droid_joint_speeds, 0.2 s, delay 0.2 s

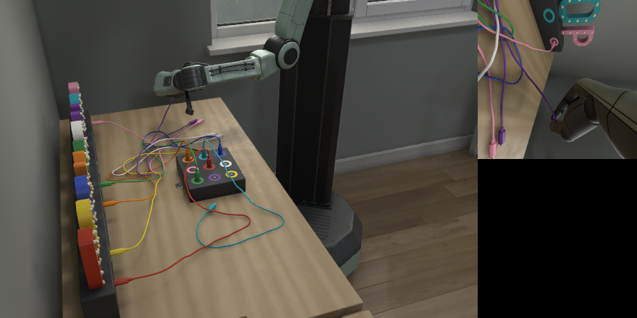R joints 40 13 82 -64 -95 22, 275 -440 133, -81 -7 -58, 6 -100 5, 0, tips 19 44 148, 22 71 150, 9 54 76, -14 52 67. Torso joints 737. Base. Camera 1710 186 840, -82 -22 -53, -26 97 -1

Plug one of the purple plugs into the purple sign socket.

[-0.09, -0.14, 0.27, 0.12, 0.50, -0.39, 1.00, 0.001, 0.005, 0.000, 0.000, 0.000, 0.000, 0.000, 0.000, 0.000, 0.000, 0.000, 0.000, 0.000, 0.000, 0.000, 0.00]
